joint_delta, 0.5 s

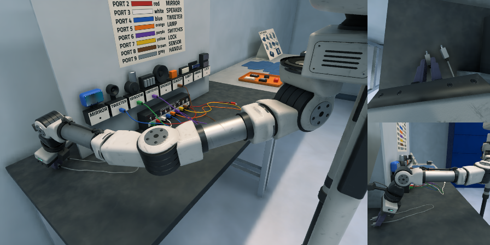R joints -58 80 80 51 -82 -62 -9, 915 373 22, 49 -1 -87, 29 -94 17, 12. Torso joints 645. Base. Camera 159 556 497, 56 -68 -47, -78 -62 -4

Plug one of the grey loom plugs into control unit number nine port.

R498530475510495459491488 B500500500
